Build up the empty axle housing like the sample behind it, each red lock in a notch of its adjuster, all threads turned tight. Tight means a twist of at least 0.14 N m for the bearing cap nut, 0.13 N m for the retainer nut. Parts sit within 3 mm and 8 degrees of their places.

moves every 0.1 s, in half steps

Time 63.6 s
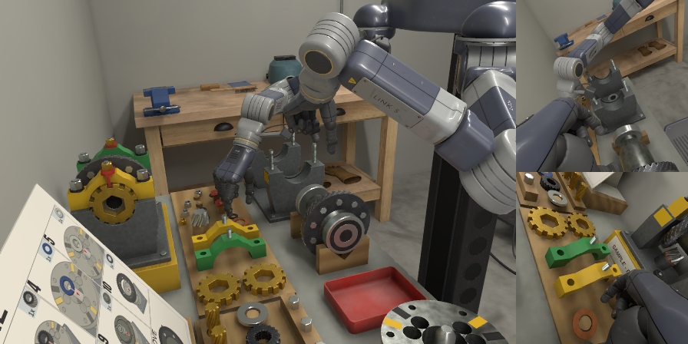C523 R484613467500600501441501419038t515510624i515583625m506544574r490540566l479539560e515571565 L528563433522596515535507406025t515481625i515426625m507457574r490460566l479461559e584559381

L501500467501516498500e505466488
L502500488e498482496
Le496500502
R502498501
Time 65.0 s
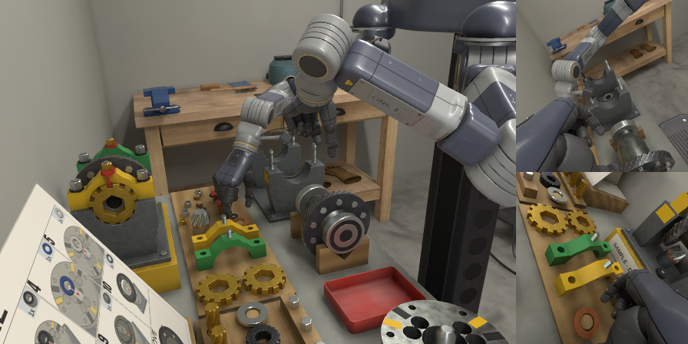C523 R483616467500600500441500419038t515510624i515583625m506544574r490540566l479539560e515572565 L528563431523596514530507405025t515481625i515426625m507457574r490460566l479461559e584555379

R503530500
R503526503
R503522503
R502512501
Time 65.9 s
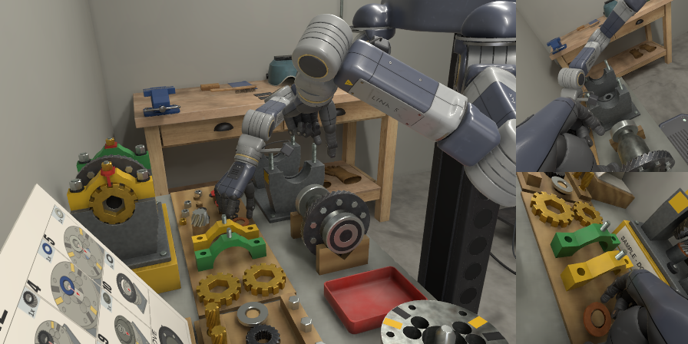C523 R484623467500600500441500419037t515511624i515582625m506544574r490540566l479539560e517576565 L528563431523596514530507405025t515481625i515426625m507457574r490460566l479461559e584555379

Ri500495500
Rt500504500i500495500
Rt500504500i500495500
Rt500504500i500496500
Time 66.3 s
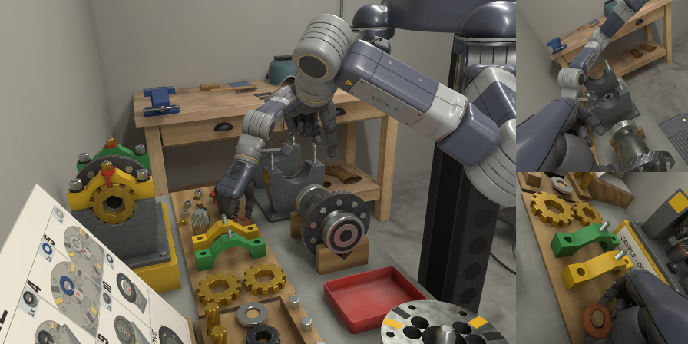C523 R484623467500600500441500419028t515517624i515576625m506544574r490540566l479539560e517576565 L528563431523596514530507405025t515481625i515426625m507457574r490460566l479461559e584555379

Rt500504500i500501500
Rt500504500
Rt500503500i500496500r500500499
Rt500507499i501488499m500500497r500500497l500500498
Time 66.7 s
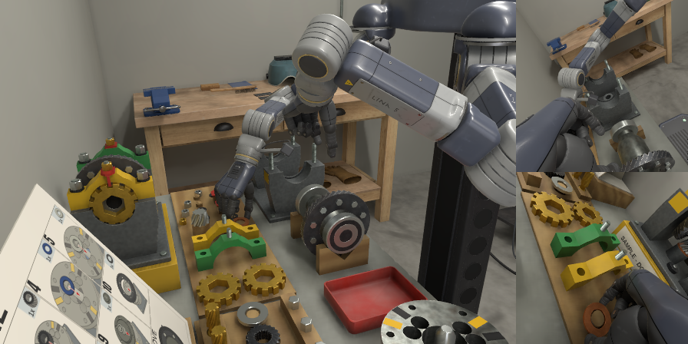C523 R484623467500600500441500419025t515520625i515576625m506544574r490540566l479539560e517576565 L528563431523596514530507405025t515481625i515426625m507457574r490460566l479461559e584555379

Rt501512497i502483497
Rt501513497m500500497r500500497l501500497
Rt500515497i501484497m500500497r500500497
Rt501515497m500500497r500500497l501501498
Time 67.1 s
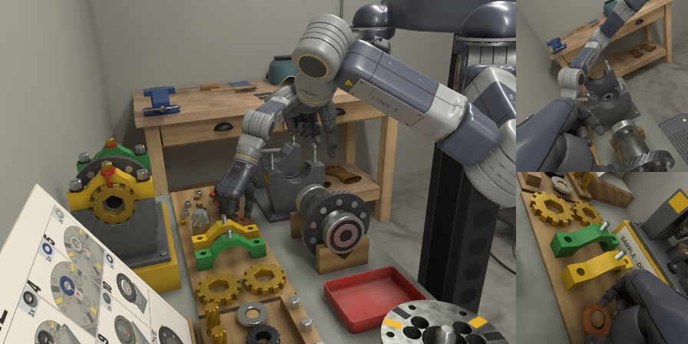C523 R484623467500600500441500419024t515520624i515573625m506544570r490540562l479539556e517576565 L528563431523596514530507405025t515481625i515426625m507457574r490460566l479461559e584555379

Rm500500497r500500497l500500498
Rm500500497r500500497l500500498
hold
R502494501m500500497r500501497l500501498
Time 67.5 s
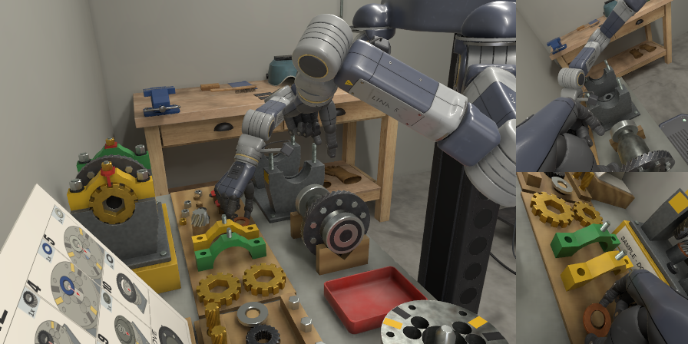C523 R484623467500600500441500419023t515520624i515574626m506544567r490540559l479539554e517576565 L528563431523596514530507405025t515481625i515426625m507457574r490460566l479461559e584555379

R502478501
R503454503
R503430505497506500500t500515497m500501498r499501499l500501499e482468503
R505412509498510499500
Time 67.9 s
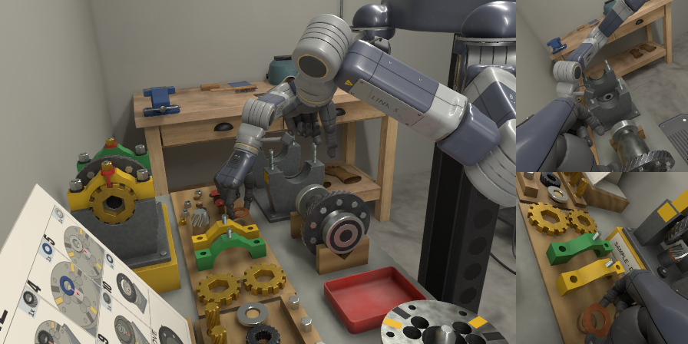C523 R484614468500600500439500420024t515520624i514573626m506544564r490541557l479541552e515572566 L528563431523596514530507405025t515481625i515426625m507457574r490460566l479461559e584555379

R511402515500512500500
R517400520500512500500r500501499l500501499
R521402531500512500500e484454510
R525406539500512500500e486452517
